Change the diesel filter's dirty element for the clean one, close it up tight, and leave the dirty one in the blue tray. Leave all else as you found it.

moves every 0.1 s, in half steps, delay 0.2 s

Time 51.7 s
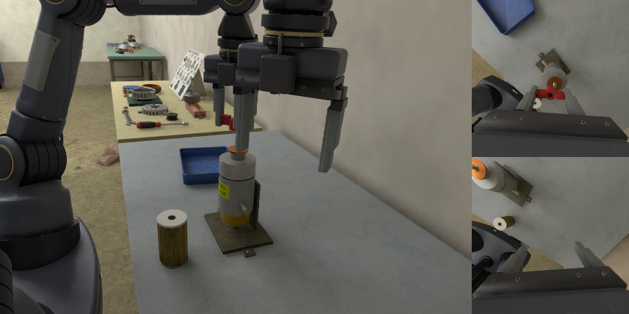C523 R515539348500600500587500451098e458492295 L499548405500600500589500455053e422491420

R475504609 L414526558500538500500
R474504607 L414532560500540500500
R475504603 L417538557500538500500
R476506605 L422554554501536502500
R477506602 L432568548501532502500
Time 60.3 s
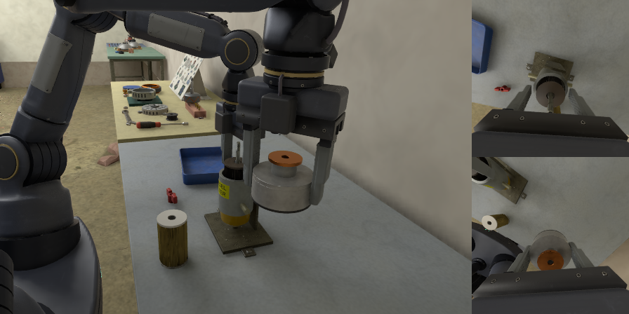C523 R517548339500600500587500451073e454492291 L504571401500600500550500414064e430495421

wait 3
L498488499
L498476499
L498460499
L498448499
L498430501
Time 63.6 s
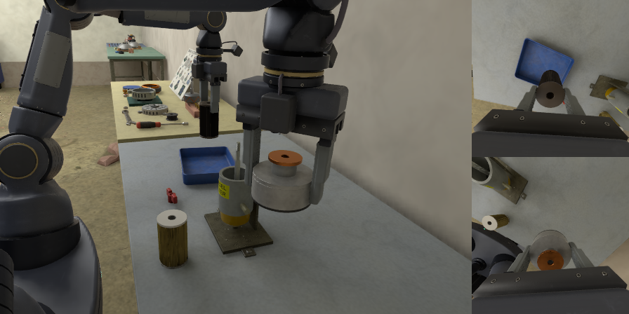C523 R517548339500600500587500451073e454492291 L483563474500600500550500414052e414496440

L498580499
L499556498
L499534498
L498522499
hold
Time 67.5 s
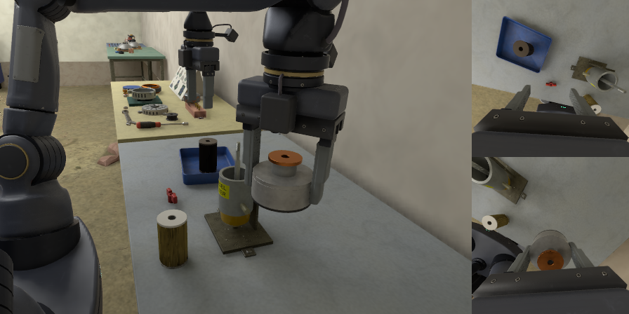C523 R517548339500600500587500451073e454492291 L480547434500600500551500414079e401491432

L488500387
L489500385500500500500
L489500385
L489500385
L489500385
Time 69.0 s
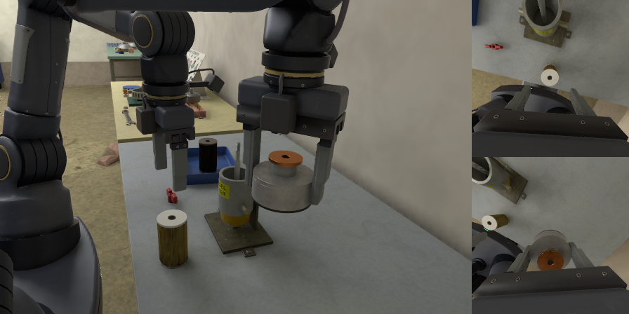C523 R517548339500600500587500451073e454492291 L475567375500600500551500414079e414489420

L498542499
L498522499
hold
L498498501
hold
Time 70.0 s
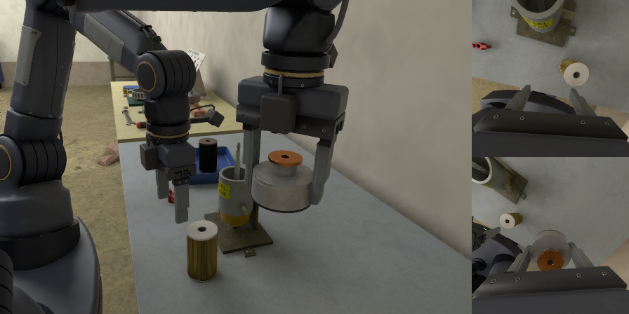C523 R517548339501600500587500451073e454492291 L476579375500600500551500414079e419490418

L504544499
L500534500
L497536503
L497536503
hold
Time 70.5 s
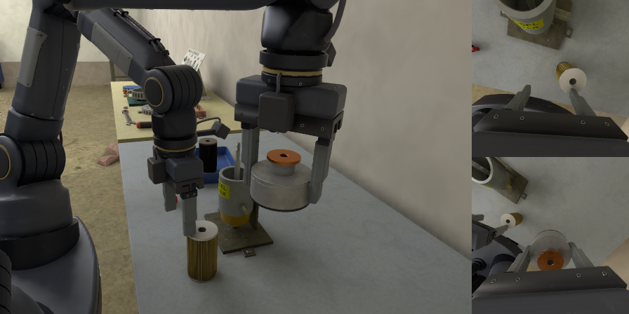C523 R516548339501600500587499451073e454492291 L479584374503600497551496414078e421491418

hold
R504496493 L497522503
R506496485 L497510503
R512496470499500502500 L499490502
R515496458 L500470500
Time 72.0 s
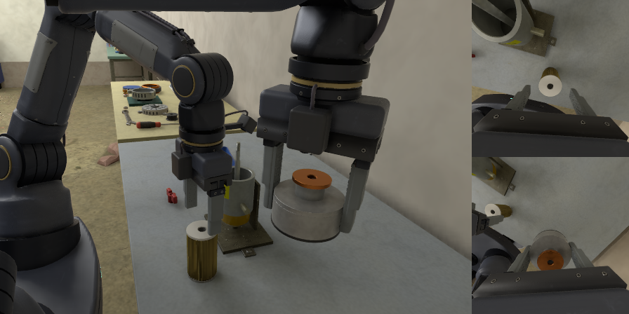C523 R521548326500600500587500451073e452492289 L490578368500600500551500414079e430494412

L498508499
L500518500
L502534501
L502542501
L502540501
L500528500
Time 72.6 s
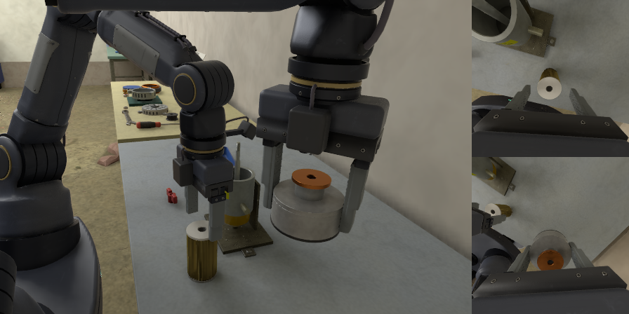C523 R521548326500600500587500451073e452492289 L490583367500600500551500414079e433495411

hold
L498504501
hold
hold
hold
L493498502
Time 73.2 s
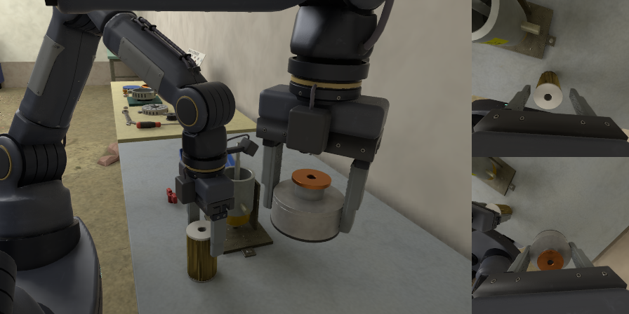C523 R521548326500600500587500451073e452492289 L491588367500600500551500414079e434496410

L491498504
L491498504
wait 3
L498498501500502500469
hold
hold
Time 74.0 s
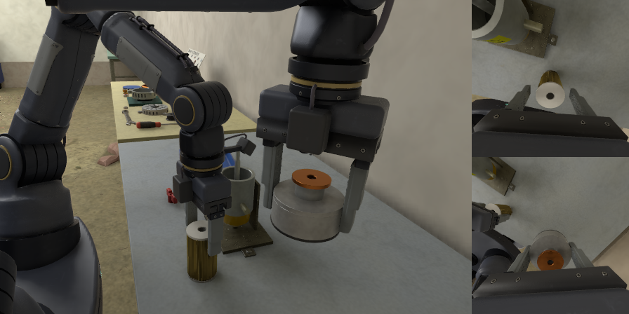C523 R521548326500600500587500451073e452492289 L489588368500600500551500414079e433495411

hold
hold
hold
hold
hold
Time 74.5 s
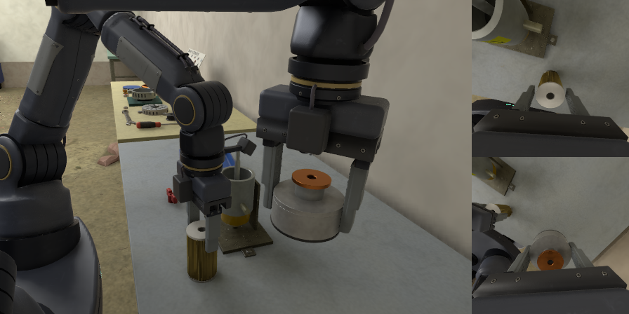C523 R521548326500600500587500451073e452492289 L489588368500600500551500414052e433495411

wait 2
L498484499
L498464499
L498432501
L498408501
L498390501
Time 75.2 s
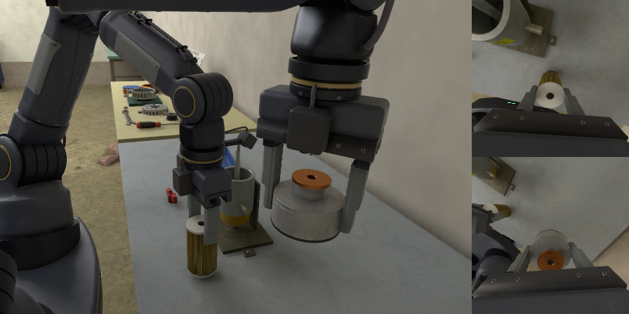C523 R521548326500600500587500451073e452492289 L490582368500600500551500414052e431494412

L498386501
L500388506
L505388514
L511396530
L517400544
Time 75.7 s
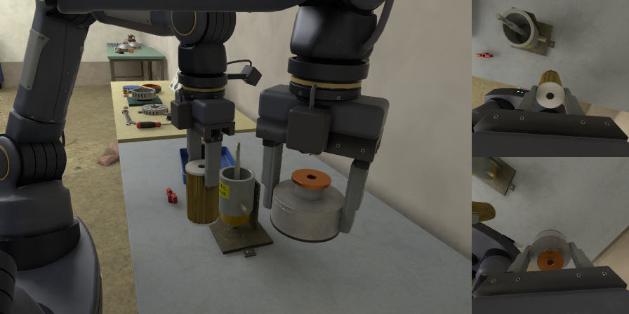C523 R521548326500600500587500451073e452492289 L490553369500600500551500414052e425492413

L524416564
L533432581
L538452593
L539466595
L533480585
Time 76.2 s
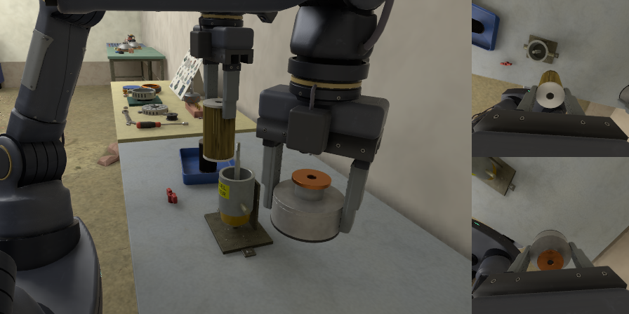C523 R521548326500600500587500451073e452492289 L498533386500600500551500414052e427493416

L527494569
L516510543
L507520522
L500516508
hold
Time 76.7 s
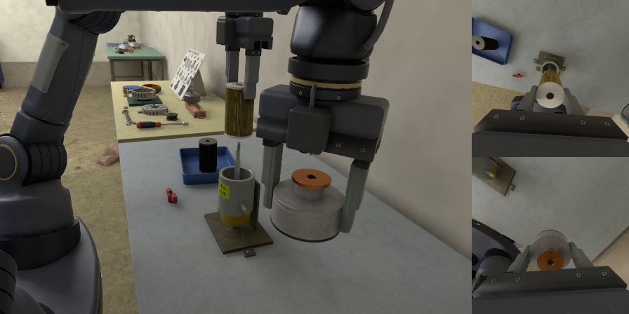C523 R521548326500600500587500451073e452492289 L504533401500600500551500414052e431495419

L498500499
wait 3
L496508501
L496518501
L496526501
L498534501
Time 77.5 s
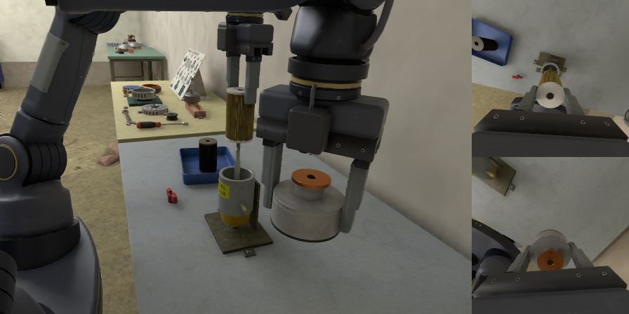C523 R521548326500600500587500451073e452492289 L504536401500600500551500414052e430495420

L498548501
L498558501
L496562499
L496564499
L498568501
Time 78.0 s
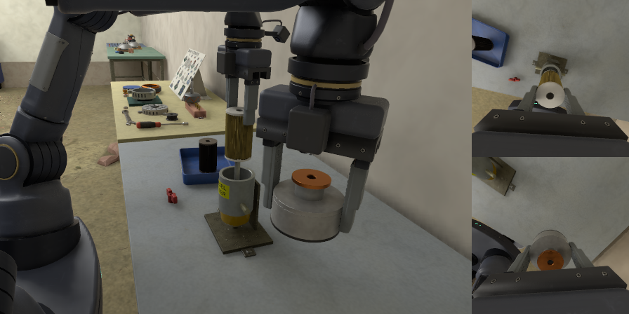C523 R521548326500600500587500451073e452492289 L504547401500600500551500414052e428494422

L498574501
L498572501
L498568501500500500500
L498556501
L498544501
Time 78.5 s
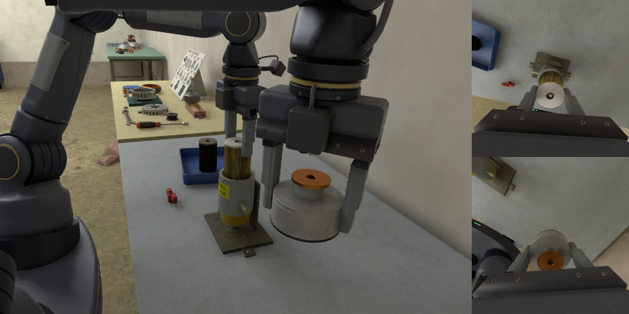C523 R521548326500600500587500451073e452492289 L504563401500600500551500414052e429495423

L498534501
L498528501
L498520501
hold
hold
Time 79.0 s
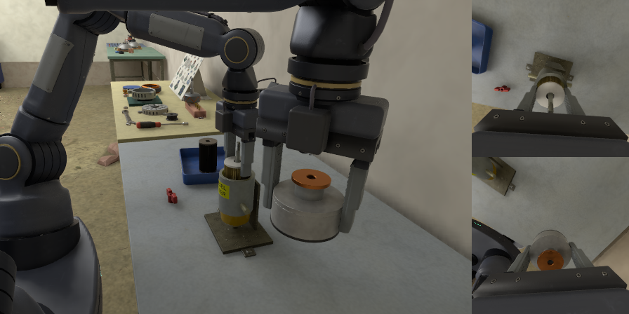C523 R521548326500600500587500451073e452492289 L504571401501600500551500414052e430496423

L498506501500500500522
L498502501
hold
L498500501
hold
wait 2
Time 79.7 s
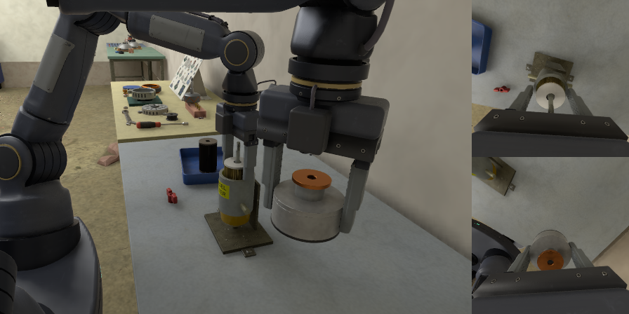C523 R521548326500600500587500451073e452492289 L504571401500600500551500414074e430496423

hold
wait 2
R496496507 L498484499
R494496515 L498464499
R490496529501500498500 L498434499
R487496540 L496412501
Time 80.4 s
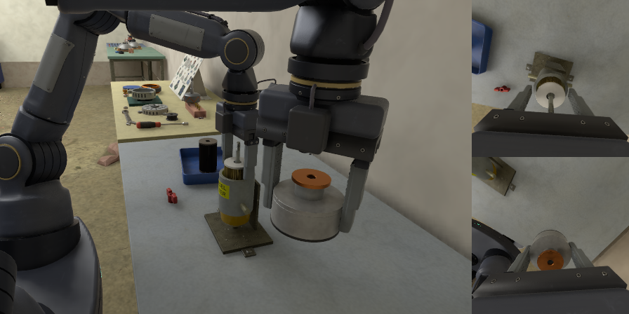C523 R521548327500600500587500451073e453492289 L504568401500600500551500414074e430495423

R483496558 L490402506
R482496570 L483412510
R479496581 L467442522
R477496587 L449472536
R476498591 L429500552
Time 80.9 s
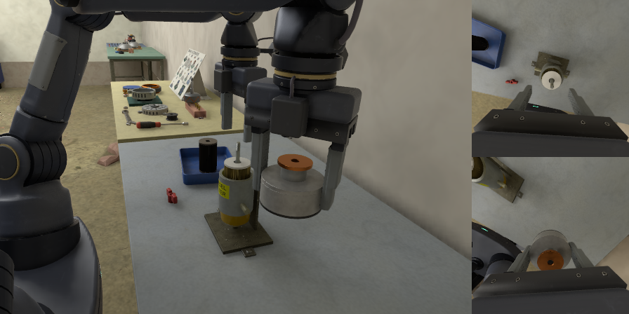C523 R518548340500600500587500451073e456492293 L502548402501600500551499414074e425493423

R476498593 L416518559
R476496591 L411528562
R477496589 L411534562
R477496587 L416544559
R477498589 L422558554
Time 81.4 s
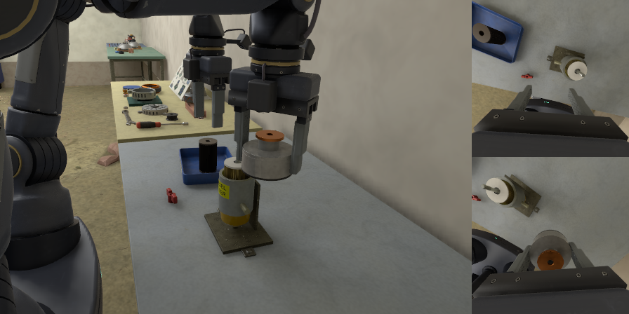C523 R512548365500600500587500451073e464493304 L481551418501600500551499414074e403490430

R477498587 L435574543
R478498585 L450586534
R478496583 L463598523
R480496577 L475604516
R483498566 L486606507
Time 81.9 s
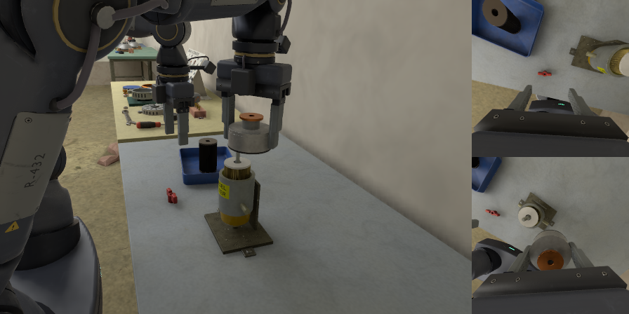C523 R507548386500600500587500451073e469496319 L467569428501600500551499414074e391491433

R487502550 L495598503
R489510534 L499576498
R492520521 L499548498
R495528511 L499522498
R497532503 L499506498
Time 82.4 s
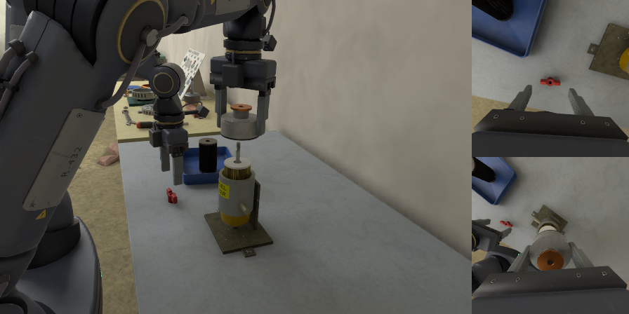C523 R504550400500600500587499451073e471499329 L465593430500600500550500414074e399491433

R498524499
R499516498
R499506498
hold
hold
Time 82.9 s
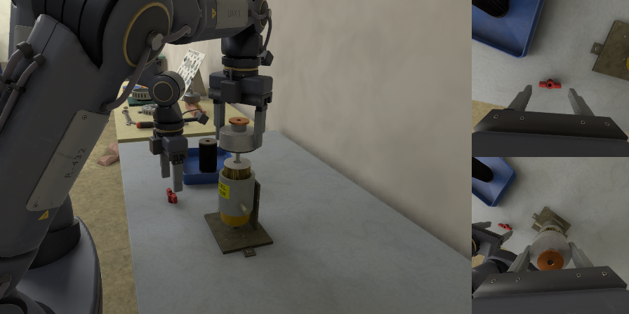C523 R504557401501600500587500451073e472499330 L464595430500600500551500414074e400491433

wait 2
R499496498
R499496496
L501500496
R499496496
L499498498
hold
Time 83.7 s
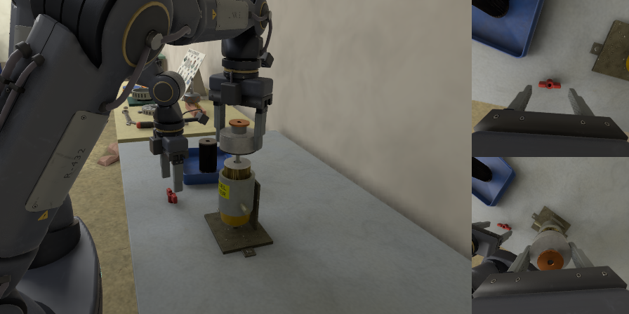C523 R504557401500600500587500451073e472499329 L465595429500600500551500414074e400491433

L498500499
R499502498 L499506498
R499508498 L499514498502500501500
R499516498 L498524499
R498522499 L498532499
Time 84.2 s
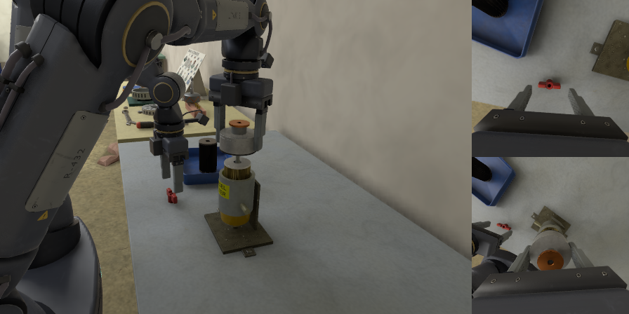C523 R504558401501600500587500451073e472499329 L465597429500600500550500414074e401491433

R499524498 L498538499
R499522498 L499536498
R499522498 L497528497500498500500
R498524499 L499520498
R497524497 L498510499
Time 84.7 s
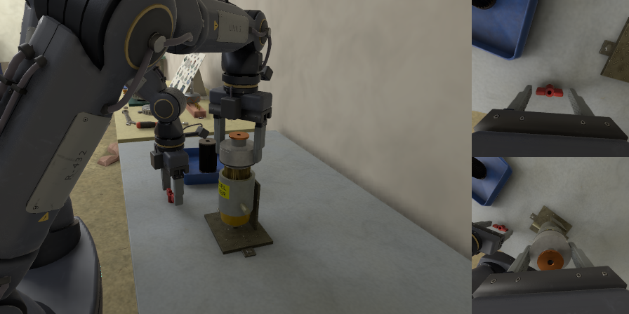C523 R504565401500600500587500451073e473500329 L465605429500600500551500414074e408492434

R499522498
R499518498
R499514498
hold
hold
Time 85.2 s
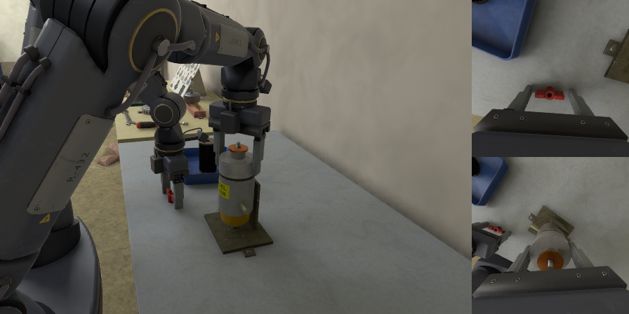C523 R504571401501600500587500451073e474500329 L464606429500600500551500414074e409492434

hold
R498502499500500500525 L498498499500500500468
hold
hold
L498500499
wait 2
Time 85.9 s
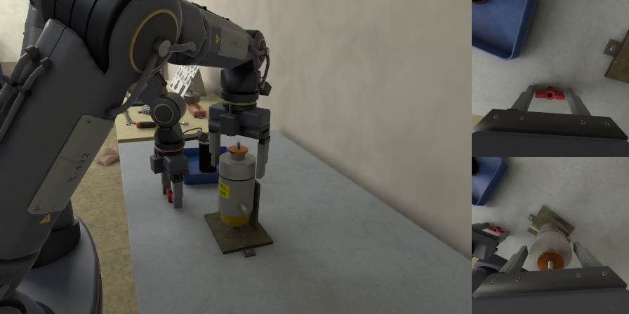C523 R504571401500600500587500451098e474500329 L464606430500600500551500414053e409492434

hold
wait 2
R499482498 L498484499500496500500
R499462498 L498464499500492500500
R498430499 L501434498500484500500
R499406498 L501410498500476500500
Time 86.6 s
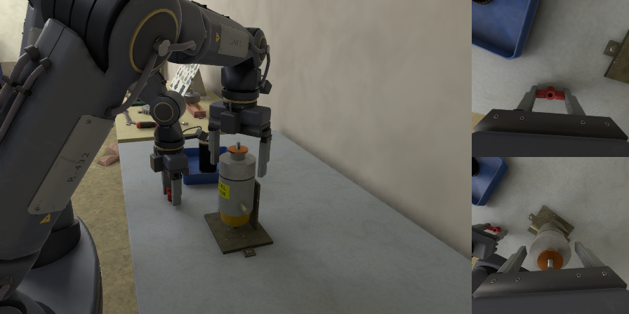C523 R504568401500600500587500451098e473500329 L464603430500600500553500415053e406492434

R501396490 L499394498500472500500
R502406478 L499392498500472500500
R508424453 L503388495500470500500
R515448427 L506388491500468500500
R521472404 L514392485500466500500
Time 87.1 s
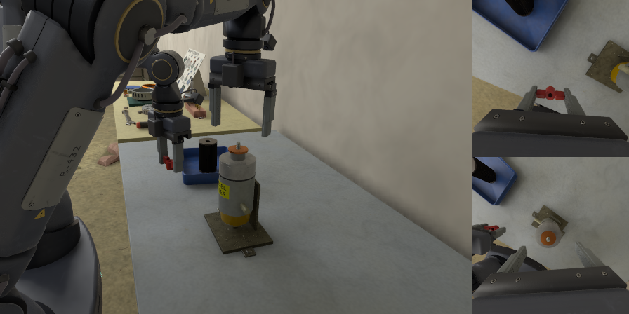C523 R505545397501600500587500451098e470498327 L465578430500600500572500430053e391491433

R524486393 L524400481500464500500
R524492384 L536410472499462502500
R524494384 L546424465499462502500
R523494388 L559442456500462500500
R524494386 L569454448500462500500
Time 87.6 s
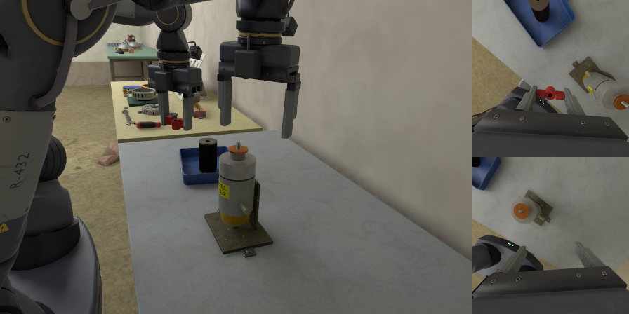C523 R511541370501600500587500451098e464493308 L472553424500600500590500457053e394490432

R523492388 L577472442500464500500
R524492386 L585484435500464500500
R522494392 L587492436501466498500
R521494398 L584496439501466498500
R516494422 L567508451501472498500
